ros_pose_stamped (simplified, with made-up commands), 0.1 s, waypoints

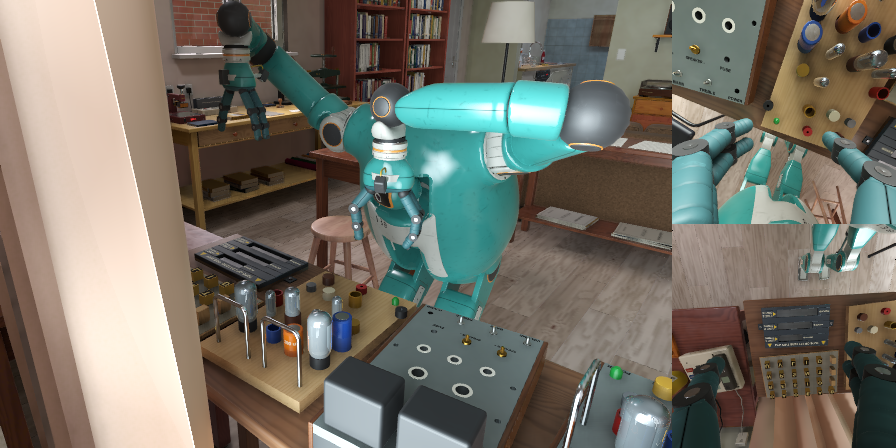R 362 -299 322, 0 0 -100, 0 100 0, 126, tips 0 -75 146, 12 74 147, -12 74 147. L 381 134 182, 1 1 -100, 37 -93 -1, 76, tips 0 51 146, 12 -42 147, -12 -42 147. Base. Camera 1058 604 520, -70 -61 -36, -66 75 1
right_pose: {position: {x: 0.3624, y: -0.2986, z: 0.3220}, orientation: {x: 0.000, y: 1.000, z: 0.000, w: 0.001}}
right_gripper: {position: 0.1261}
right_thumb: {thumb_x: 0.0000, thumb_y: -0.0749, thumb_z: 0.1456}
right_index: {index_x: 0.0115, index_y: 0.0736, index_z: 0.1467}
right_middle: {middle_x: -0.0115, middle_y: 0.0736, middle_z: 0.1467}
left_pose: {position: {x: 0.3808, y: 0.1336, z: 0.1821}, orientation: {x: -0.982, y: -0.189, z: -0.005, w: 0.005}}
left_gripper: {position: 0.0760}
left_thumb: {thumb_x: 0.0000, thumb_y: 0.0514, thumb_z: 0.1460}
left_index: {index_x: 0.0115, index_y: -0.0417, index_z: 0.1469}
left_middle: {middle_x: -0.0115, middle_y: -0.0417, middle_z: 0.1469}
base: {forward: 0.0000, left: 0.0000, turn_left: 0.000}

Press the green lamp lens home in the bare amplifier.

right_pose: {position: {x: 0.3626, y: -0.2986, z: 0.3219}, orientation: {x: 0.000, y: 1.000, z: 0.000, w: 0.001}}
left_pose: {position: {x: 0.3593, y: 0.1329, z: 0.1401}, orientation: {x: -0.981, y: -0.195, z: -0.003, w: 0.004}}
left_gripper: {position: 0.0576}
left_thumb: {thumb_x: 0.0000, thumb_y: 0.0424, thumb_z: 0.1460}
left_index: {index_x: 0.0115, index_y: -0.0297, index_z: 0.1469}
left_middle: {middle_x: -0.0115, middle_y: -0.0297, middle_z: 0.1469}
base: {forward: 0.0003, left: -0.0005, turn_left: 0.000}
